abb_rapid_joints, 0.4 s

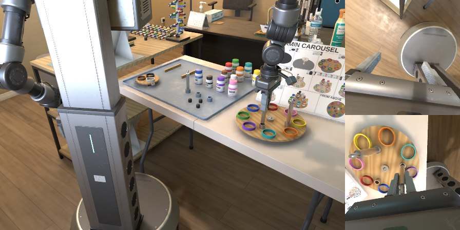R joints 45 106 -128 111 -8 -10 22, 35 -613 846, 0 0 -100, -87 50 0, 15. L joints -39 4 -6 91 0 -47 1, 95 248 584, 8 -3 -100, -13 -99 2, 110. Torso joints 835. Base. Camera -934 -457 1373, 84 17 -51, 18 -98 -3
T_ROB_R: MoveAbsJ [45.1,105.8,-128.3,111.3,-7.7,-10.0,21.5], vmax, fine, tool0;
T_ROB_R: g_MoveTo 15.0;
T_ROB_L: MoveAbsJ [-39.0,4.3,-6.2,90.9,-0.5,-46.9,0.6], vmax, fine, tool0;
T_ROB_L: g_MoveTo 110.0;
Set_torso [835.2];
Set_base [0.0,0.0,0.0];

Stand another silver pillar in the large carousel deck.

T_ROB_R: MoveAbsJ [45.1,105.4,-128.7,111.0,-7.5,-10.1,21.7], vmax, fine, tool0;
T_ROB_R: g_MoveTo 0.0;
